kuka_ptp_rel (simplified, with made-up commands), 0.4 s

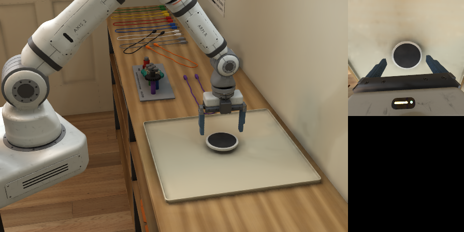R joints 24 43 102 1 35 97, 557 -219 63, 0 1 -100, 85 -52 0, 110. Torso joints 580. Base. Camera -367 -1116 837, 55 67 -49, 77 -64 -1

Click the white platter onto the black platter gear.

PTP_REL {A1 0.45, A2 0.74, A3 -0.37, A4 0.02, A5 -0.34, A6 -0.47}
